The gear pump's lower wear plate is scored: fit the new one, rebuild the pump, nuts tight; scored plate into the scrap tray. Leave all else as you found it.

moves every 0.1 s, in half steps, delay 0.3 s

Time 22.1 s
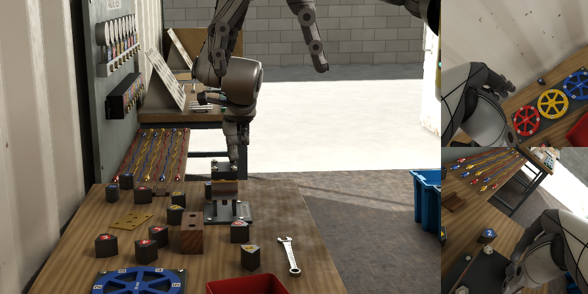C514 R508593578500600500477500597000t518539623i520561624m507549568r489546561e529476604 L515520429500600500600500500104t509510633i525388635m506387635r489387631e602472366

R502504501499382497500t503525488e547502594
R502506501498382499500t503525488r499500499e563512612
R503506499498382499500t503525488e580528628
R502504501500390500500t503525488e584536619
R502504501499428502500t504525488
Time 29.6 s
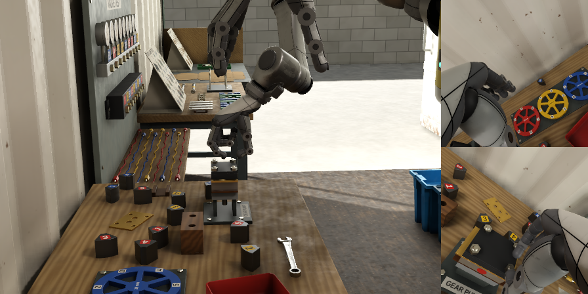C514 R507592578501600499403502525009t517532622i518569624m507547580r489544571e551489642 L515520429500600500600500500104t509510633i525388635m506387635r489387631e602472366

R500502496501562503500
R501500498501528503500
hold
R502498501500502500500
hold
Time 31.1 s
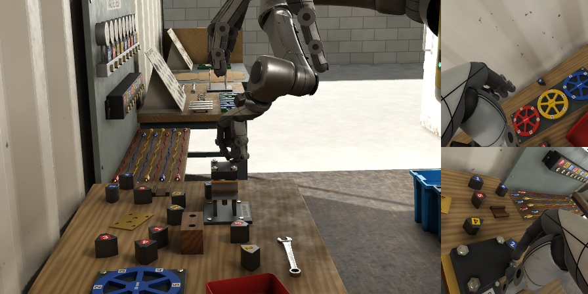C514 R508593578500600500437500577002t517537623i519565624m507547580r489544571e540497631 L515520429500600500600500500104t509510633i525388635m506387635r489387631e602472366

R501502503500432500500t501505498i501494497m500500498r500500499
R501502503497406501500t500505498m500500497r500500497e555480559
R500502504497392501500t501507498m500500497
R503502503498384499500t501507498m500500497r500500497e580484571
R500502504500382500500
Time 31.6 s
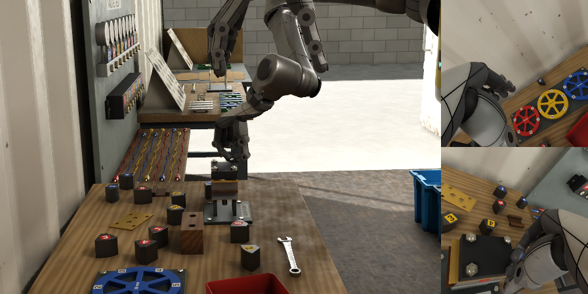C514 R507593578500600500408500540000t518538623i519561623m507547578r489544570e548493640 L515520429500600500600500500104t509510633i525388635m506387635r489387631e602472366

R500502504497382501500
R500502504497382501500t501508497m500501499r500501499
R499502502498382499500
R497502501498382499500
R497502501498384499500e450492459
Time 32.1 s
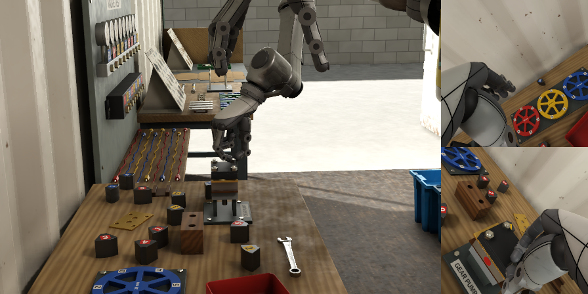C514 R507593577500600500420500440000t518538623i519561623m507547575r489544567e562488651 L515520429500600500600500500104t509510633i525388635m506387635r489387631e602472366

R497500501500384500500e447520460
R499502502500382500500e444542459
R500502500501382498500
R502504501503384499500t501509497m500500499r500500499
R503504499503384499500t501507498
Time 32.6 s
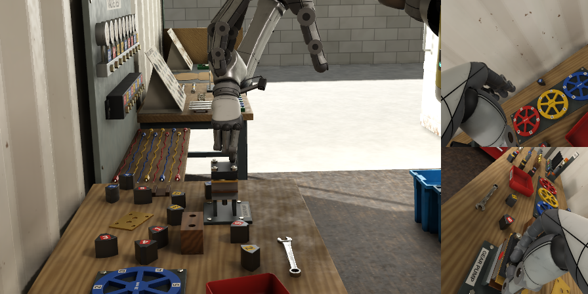C514 R507593577500600500502500400000t518538623i519561623m507548574r489545566e555485645 L515520429500600500600500500104t509510633i525388635m506387635r489387631e601472366

R503504499503382499500
R503504499501382498500
R503504499503382499500
R502504501503382499500e459502424
R502504501502382501500
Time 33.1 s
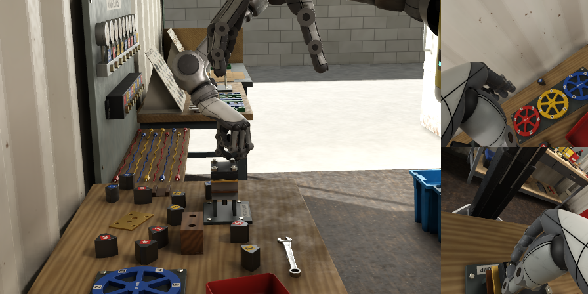C514 R507593577500600500593500462000t518539623i519561623m507548574r489545565e536491624 L515520429500600500600500500104t509510633i525388635m506387635r489387631e602472366

R502504501502382501500
R502504501503384499500
R502504501501384498500
R502504501500382500500
R502504501500382500500
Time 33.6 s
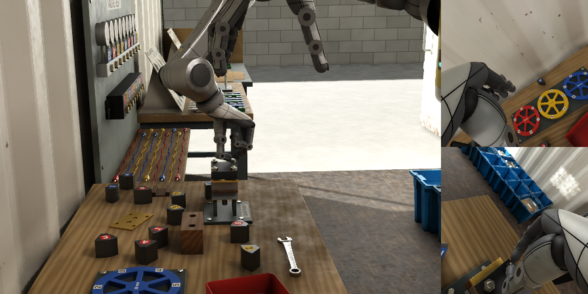C514 R508593577499600500584501554000t518539623i519562623m507548574r489545565e529488610 L515520429500600500600500500104t509510633i525388635m506387635r489387631e602472366

R503504503500382500500
R501504503500382500500e508476506
R501504503502384501500
R501504503500384500500e519486541
R501504503500382500500e529488560
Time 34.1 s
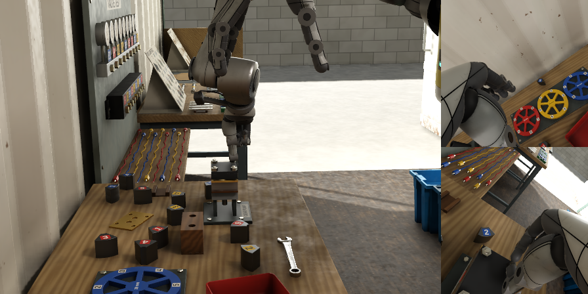C514 R508593578500600499494501600000t518539623i519562623m507548574r489545565e528478603 L515520429500600500600500500104t509510633i525388635m506387635r489387631e602472366

R501504503500382500500e541496583
R502502501500382500500t501508497i500496500m500500501r500500501e556506607
R502502501498386499500e576522628
R502500501497396501500e581530620
R503500503499414502500e570528591
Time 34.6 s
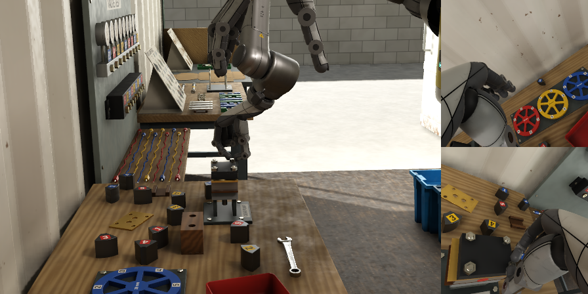C514 R508593578500600500410500544000t518538623i519561623m507548574r489545565e535473615 L515520429500600500600500500104t509510633i525388635m506387635r489387631e602472366

R501500503499448502500
R502500501
hold
hold
R502498501500500500500
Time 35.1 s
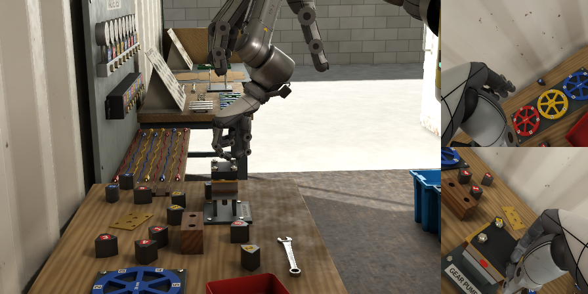C514 R507592578500600500403500475000t518539623i519561624m507547574r489545566e551477639 L515520429500600500600500501104t509510633i525388635m506387635r489387631e602472366

hold
R502500501
hold
Rt501506498i501496498
R502502501500498500500t500502499i500498499
R502502501498496499500t500499500i500501500e501508503
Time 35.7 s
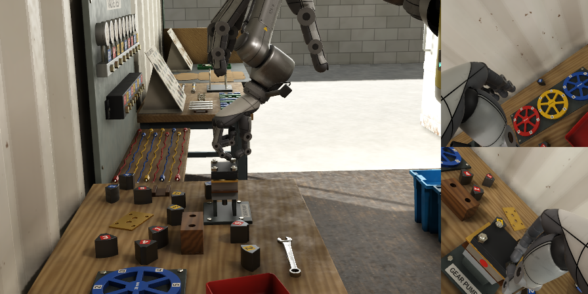C514 R507592578500600500403500475000t518539623i519562625m507547574r489545566e552477640 L515520429500600500600500500104t509510633i525388635m506387635r489387631e602472366

Re505514509
R502502501500502500500t500499500
R502498501500508500500t500499500i500502500
R502494501499514502500t499497500i499503500
R502492501499536502500t499494500i499507500m500500501r500500501
R504494500500562500500t499495500m500500502r500499503
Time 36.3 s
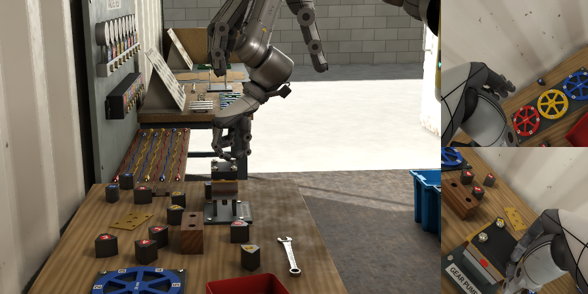C514 R507592578501600500403500474001t518538622i519562624m507548574r489545566e553478641 L515520429500600500600500500104t509510633i525388635m506387635r489387631e602472366

R504496500500588500500m500500502r500499504
R503498499500606500500i500500499m500500502
R503500499500614500500m499500504r500500502e433544432
R503500499503616499500m499500502
R503498499503616499500m500500502r500500501e444536428
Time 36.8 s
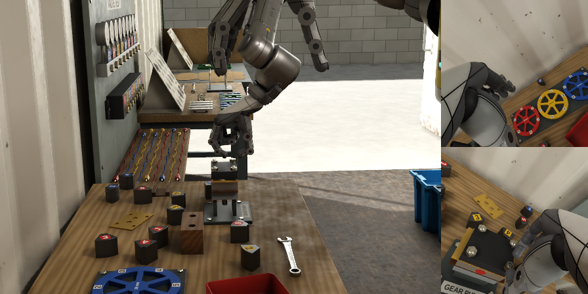C514 R507591578500600499407500536010t517532622i518569624m507547577r489544570e546486636 L515520429500600500600500500104t509510633i525388635m506387635r489387631e602472366

R505500498503616499500m500500501
R503498499503618499500
R503500499500616500500m500500501e476544464
R503500499500616500500 Le493502501
R502500501500616500500
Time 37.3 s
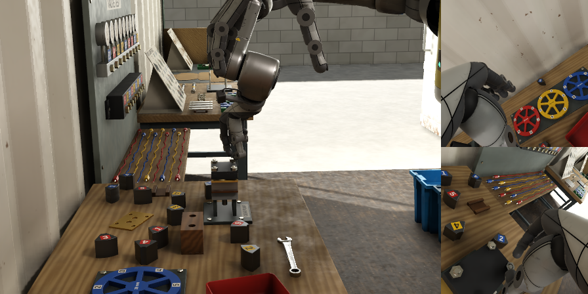C514 R508591578499600500485500599009t517532623i518569624m507547580r489544571e534497621 L515520429500600500600500500104t509510633i525388635m506387635r489387631e602472366

R502500501498614499500
R500498500498614499500
R501500503500616500500
R501500503500616500500
R501500503497614501500e529528543
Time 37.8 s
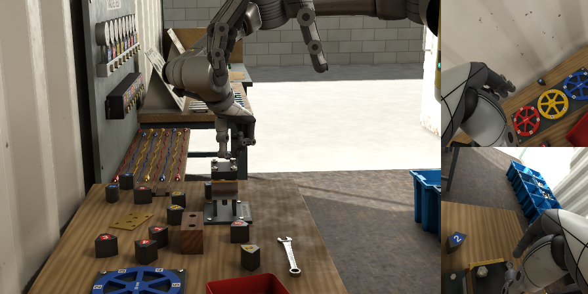C514 R508591577499600500578500562009t517532623i518569624m507547580r489544571e533508621 L515520429500600500600500500104t509510633i525388635m506387635r489387631e602472366

R501500503497616501500
R500500504497616501500
R500500504497614501500
R500498504499614502500
R501498503499616502500
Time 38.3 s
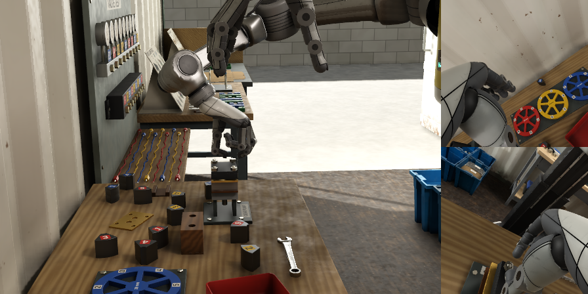C514 R507591577500600501596500472009t517532623i518569624m507547580r489544571e540514630 L515520429500600500600500500104t509510633i525388635m506387635r489387631e602472366

R501498503497618503500
R503498503497616503500
R503498503498616504500
R503498503498614504500
R502496501497584503500
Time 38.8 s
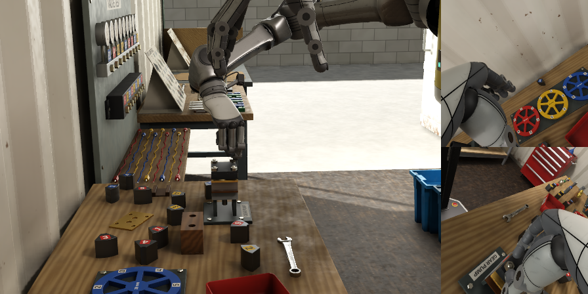C514 R507591578502600501514501401009t517532623i518569624m507547580r489544571e562513652 L515520429500600500600500500104t509510633i525388635m506387635r489387631e602472366

R501496498497546503500
R501498498499522502500
R503498499499516502500
R504498500499516502500e493476495 Le496500500
R504498502500516500500
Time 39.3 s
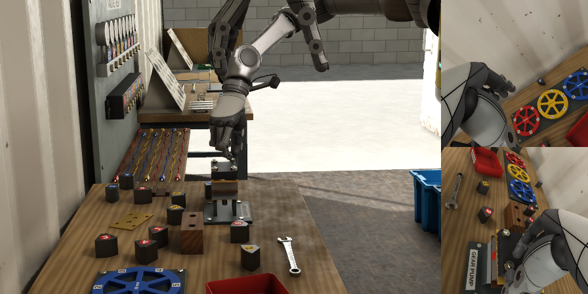C514 R507591578501600500452500412009t517532623i518569624m507547580r489544571e569504657 L515520429500600500600500500104t509510633i525388635m506387635r489387631e602472366

R502498501502516501500e483468488
R503498499502516501500
R503498499500516500500e482470486
R503500497500516500500e480464485
R505502489498514499500e456436461
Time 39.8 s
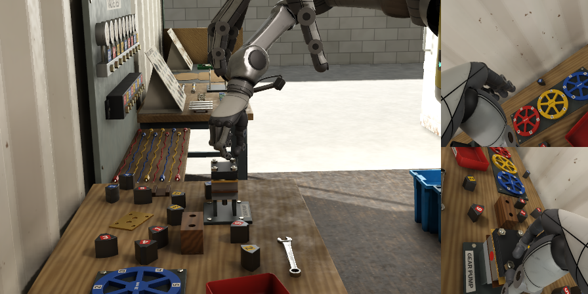C514 R507591578501600500440500420009t517532623i518569624m507547580r489544571e567497656 L515520429500600500600500500104t509510633i525388635m506387635r489387631e602472366

R504498495500514500500e438402436
R503496497500516500500
R504494502500518500500e440410418
R502492501500518500500e475460461
R501498507502516501500e507506509
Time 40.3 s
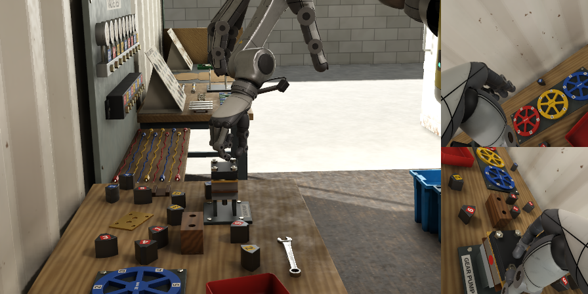C514 R507591576501600498429499430009t517532623i518569624m507547580r489544571e556477644 L515520429500600500600500500104t509510633i525388635m506387635r489387631e602472366

R503504512502516501500e516524524
R503504512502516501500e513522521
R504502506502516501500e506516511
R504500502502516501500
R503500499500516500500e496504498
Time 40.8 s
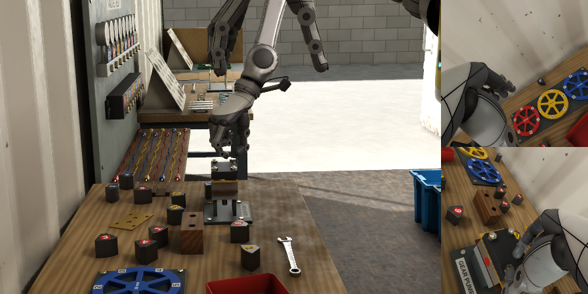C514 R507591578501600499419500442009t517532623i518569624m507547580r489544571e555474642 L515520429500600500600500500104t509510633i525388635m506387635r489387631e602472366

R503500497500516500500
R504498500500516500500e496506498
R504498502499516502500
R504498502499516502500
R502500501500516500500
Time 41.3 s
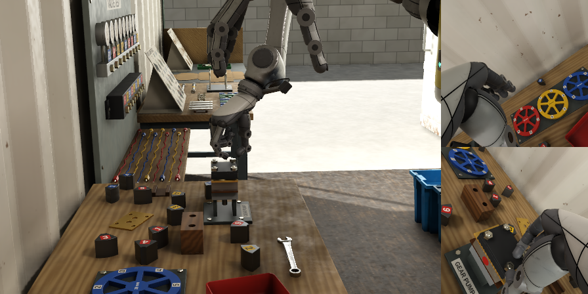C514 R507591578501600500412501453009t517532623i518569624m507547580r489544571e555475642 L515520429500600500600500500104t509510633i525388635m506387635r489387631e602472366

R500500500500516500500
R503498499500516500500e493506495
R503496499500540500500e495526502
R502498501499580502500e487558505
R504502502502606501500e475594502
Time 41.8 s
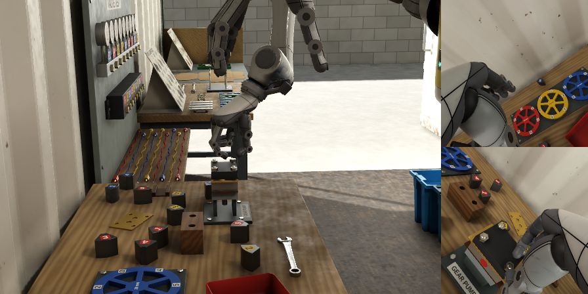C514 R507591578501600499406500466009t517532623i518569624m507547580r489544571e554475641 L515520429500600500600500500104t509510633i525388635m506387635r489387631e602472366

R507504503503614499500e459598480
R508506501503608499500e444568454
R505506498502594501500e441538440
R503504497504564502500
R503500499504528502500
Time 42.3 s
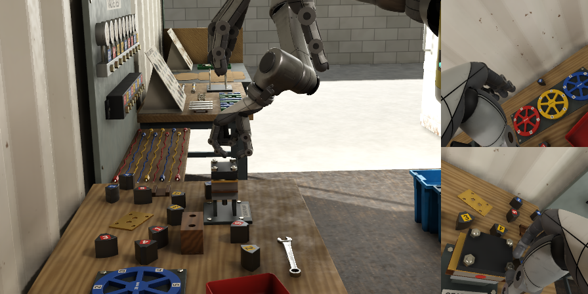C514 R508592578501600498410501543009t517532623i518569624m507547580r489544571e550491641 L515520429500600500600500501104t509510633i525388635m506387635r489387631e602472366

R502500501502508501500
hold
Rt500501500
R502498501500498500500t501504500i501496500
R500500500500494500500t501506500i501495500
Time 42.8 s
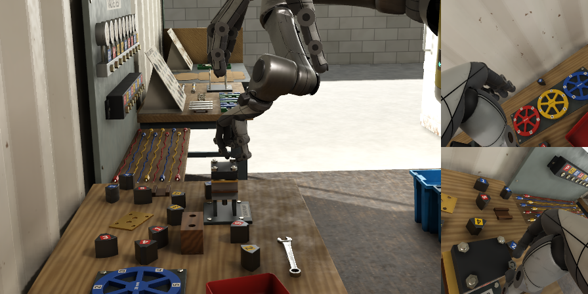C514 R508593578500600500433500574009t517532623i518569624m507547580r489544571e541496633 L515520429500600500600500500104t509510633i525388635m506387635r489387631e602472366

R501500503500492500500
R503498503500492500500t501505500i500495500
R504498502500492500500t501506500i500495500
R502500501500488500500t500500499i500495500
R501502503500468500500t500503499i500498499
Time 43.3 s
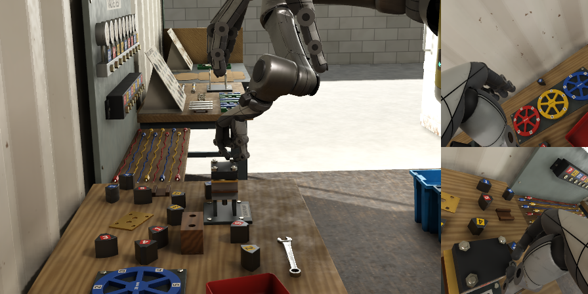C514 R508593578500600500429500570001t518538623i519564624m507547580r489544571e542496634 L515520429500600500600500500104t509510633i525388635m506387635r489387631e602472366

R501504503500440500500t501506497i501495497m500500498r500500498e533490536
R501504503498412499500t501507498m500500497r500500497
R501502503498392499500t501507498m500500497r500500497e570476565
R501502503498380499500t501507498m500500497r500501497
R501502503497378501500t501507498
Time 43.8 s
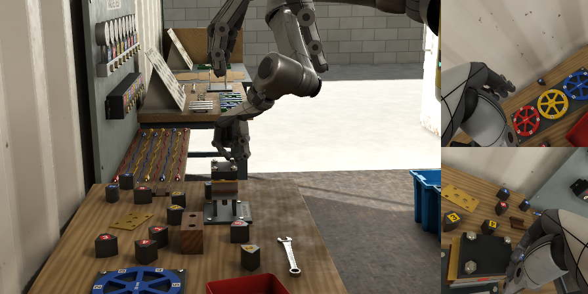C514 R507593578500600500407500536000t518538622i519561623m507547578r489544569e549494641 L515520429500600500600500500104t509510633i525388635m506387635r489387631e602472366

R499502502497376501500
R499502502499376502500
R499502502497376501500
R500502500498378499500
R498500499500378500500e442500453
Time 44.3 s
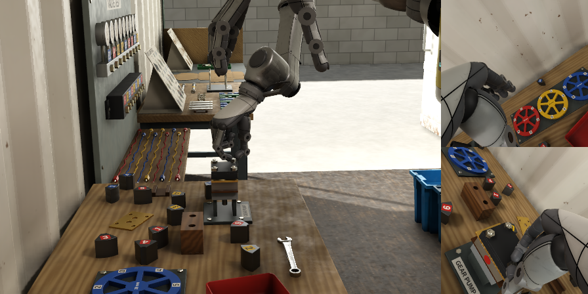C514 R507593578500600501425500434000t518538622i519561623m507547576r489545567e562487651 L515520429500600500600500500104t509510633i525388635m506387635r489387631e602472366

R500502500500378500500e442534458
R501502503501376498500t501508498i500498500m500500499
R504504502502376496500
R503504499503378497500
R503504499503378499500e431524416
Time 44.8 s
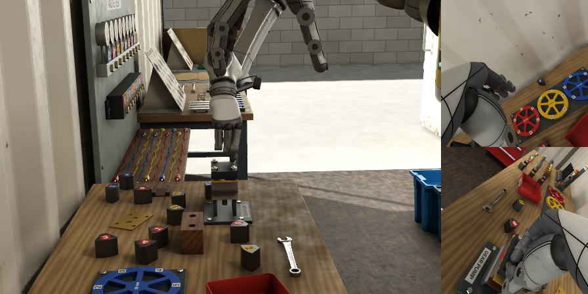C514 R507592578499600499526500403000t518539623i519562623m507547575r489545567e550487641 L515520429500600500600500500104t509510633i525388635m506387635r489387631e602472366

R504504500503378499500e441528420
R504504502503376499500
R504504502503376499500
R504504502502378501500
R503504503502378501500e468478423
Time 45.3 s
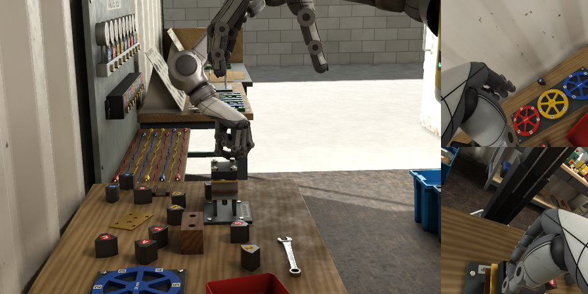C514 R507592577499600499595500469000t518539623i519562623m507547575r489545567e537491625 L515520429500600500600500500104t509510633i525388635m506387635r489387631e602472366

R503504503503376499500
R503504503503378499500
R502504505500378500500e492460453
R502504505500376500500e500470480
R500504504502376501500
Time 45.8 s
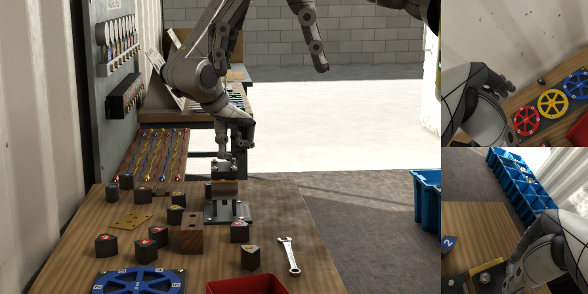C514 R508592577500600500562500578000t518539623i519562623m507547575r489545567e528484605 L515520428500600500600500500104t509510633i525388635m506387635r489387631e602472366

R500504504502376501500
R500504504500376500500e516478524
R498504504500378500500e524486551
R498504504500378500500e535496576
R499504502500378500500e549502599
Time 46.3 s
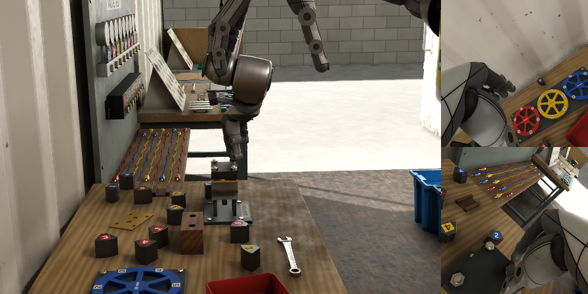C514 R508592578500600500467500595000t518539623i519562623m507547574r489545567e529476603 L515520429500600500600500500104t509510633i525388635m506387635r489387631e602472366

R502504501498378499500e574520632
R502502501500386500500e587532637
R501500503499400502500e581532611
R501500503498432504500e554520567
R501500503497468503500
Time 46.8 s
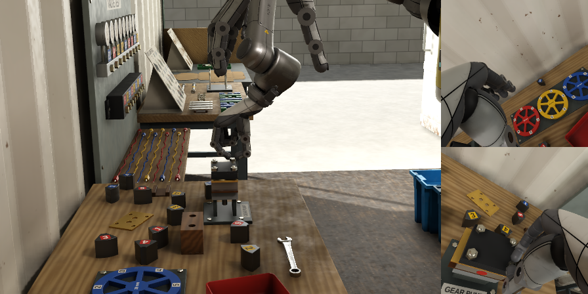C514 R508592578501600501400501505000t518539623i519562623m507547574r489545567e546476633 L515520429500600500600500500104t509510633i525388635m506387635r489387631e602472366

R500500500
hold
R502498501500500500500
hold
R502500501
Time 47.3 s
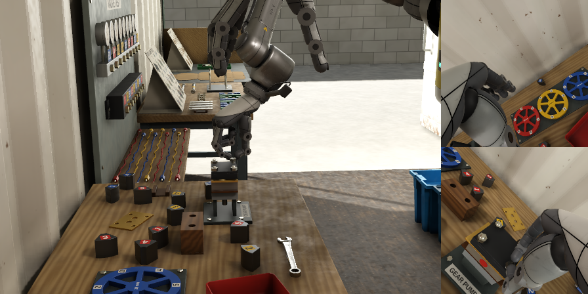C514 R507592578500600500403500474000t518539623i519562623m507547574r489545567e553478641 L515520429500600500600500500104t509510633i525388635m506387635r489387631e602472366

Rt501507496i501496498r500500499
Rt501508496i501495498m500500499
R502498501t501510496i501493497m500500498r500500498
hold
Rt501511496i501492497m500501498r500501498
Rt501512495i502491496m500501498
Rt501508497i501494498m500500499
R500502500500496500500t500502499i500499499m500499501r500499501
Rt500499500i500501500e499510502
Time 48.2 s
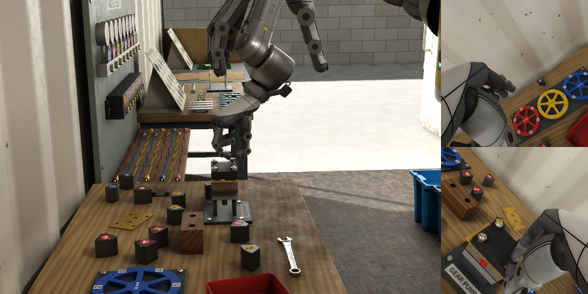C514 R507592578500600500403500474000t518540623i519562624m507547572r489545564e553478641 L515520429500600500600500500104t509510633i525388635m506387635r489387631e602472366

R501502498500500500500e500516504
R500500500500506500500t500499500i500502500e500516504
R502496501500510500500t500499500i500502500e499512502
R502494501500522500500t499496500i499504500
R502494501500548500500t499494499i499506500m500500503r500500503
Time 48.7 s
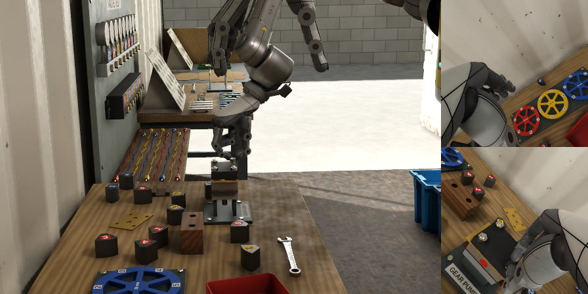C514 R507592578500600500404500473000t518538623i519562624m507547572r489544564e554479642 L515520429500600500600500500104t509510633i525388635m506387635r489387631e602472366

R504494500500574500500i499504500m500500505r500499505
R504496500500598500500t500498500m500500506r500499505e444536452
R503498499500612500500
R503500499502618501500r500500502
R503500497503620499500m499500501e438546426
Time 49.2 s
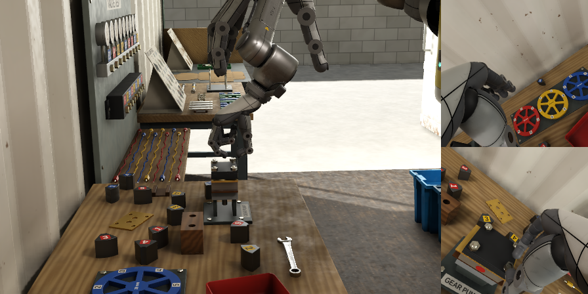C514 R507591578501600500401501515009t517532622i518569624m507547576r489544568e548486638 L515520429500600500600500500104t509510633i525388635m506387635r489387631e602472366

R505500498503620499500e446538427
R503498499503618499500m500500501
R503498499503618499500
R503500499500618500500
R502500501500620500500e491536485
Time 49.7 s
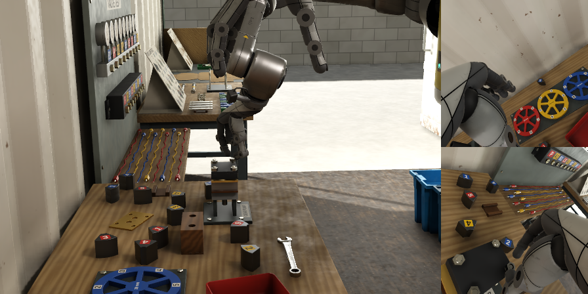C514 R508591578500600499466501594009t517533623i518569624m506547579r489544571e534496623 L515520429500600500600500500104t509510633i525388635m506387635r489387631e602473366

R501500503500618500500
R500500500500618500500
R502502501498618499500e512538518
R501500503498618499500
R500498504499618502500
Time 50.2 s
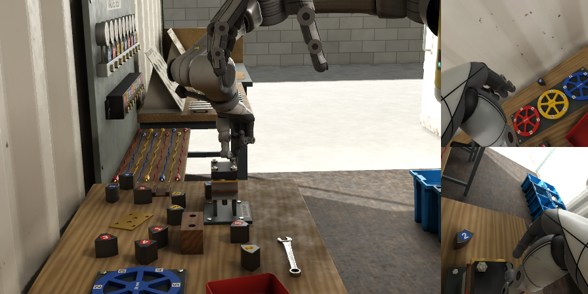C514 R508591577500600500567500574009t517533623i518569624m507547580r489544571e533507620 L515520429500600500600500500104t509510633i525388635m506387635r489387631e602472366

R500500504499618502500
R500500504497618501500
R500500504497618501500
R500500504499620502500
R501498503499620502500
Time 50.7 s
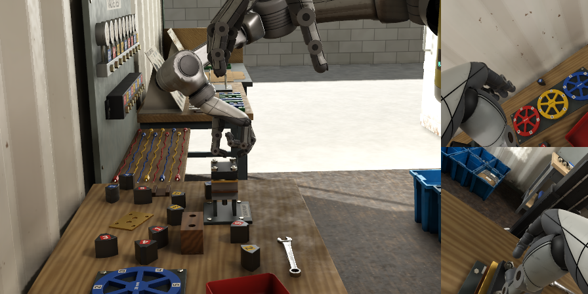C514 R507591577500600501599500487009t517533623i518569624m507547580r489544571e539513629 L515520429500600500600500500104t509510633i525388635m506387635r489387631e602472366

R501498503497620503500e580484573
R503502503497618503500
R503504503498614504500
R504504502498602504500
R503502499498580504500
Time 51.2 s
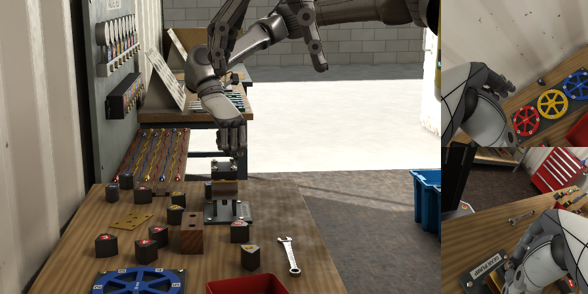C514 R507591578501600501535501406009t517533623i518569624m507547580r489544571e557513648 L515520429500600500600500500104t509510633i525388635m506387635r489387631e602472366

R503500499497542503500
hold
R502498501499502502500
hold
hold
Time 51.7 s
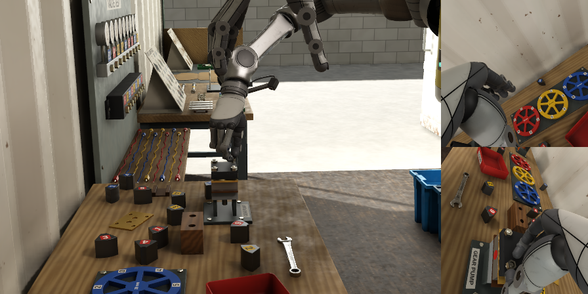C514 R507592578501600500459500409009t517533623i518569624m507547580r489544571e568505656 L515520429500600500600500500104t509510633i525388635m506387635r489387631e602472366

R503502499t500503500i500498500
R503506499502498501500t501506500i501495500
R503506499502496501500
R503502499500496500500t501506500i501495500
R503500499500496500500t500501499i500495500
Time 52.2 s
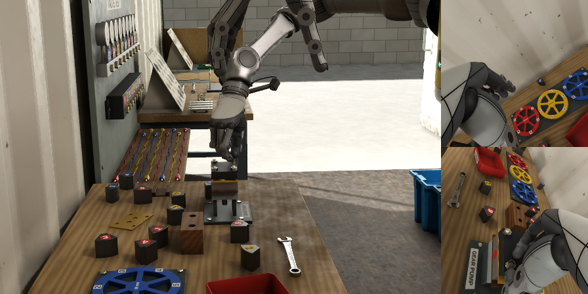C514 R507592578500600500458500409008t517533623i518568624m507547580r489544571e569504657 L515520429500600500600500500104t509510633i525388635m506387635r489387631e602472366

R502500501499492502500t501502499i500499499
R502500501499484502500t500506498i500497498m500500499r500500499
R502500501500472500500t501509497i501494496m500500497r500500497
R501500498503438499500t501510497i502492496m500500496
R501500498500404500500t501509497r500500497
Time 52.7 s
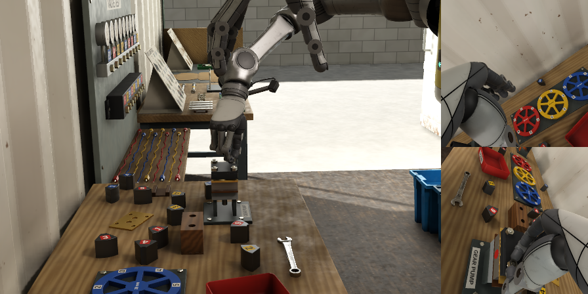C514 R507593578500600500462500408002t517537623i519563624m507547580r489544571e568506656 L515520429500600500600500500104t509510633i525388635m506387635r489387631e602472366

R502498496500386500500t500508497m500500497r500500497
R503500497500382500500t501508497m500500497r500500497
R503498497501380498500t501508498m500500497r500500497
R504498495503382499500t500508498m500500497r500501497
R505498498503382499500
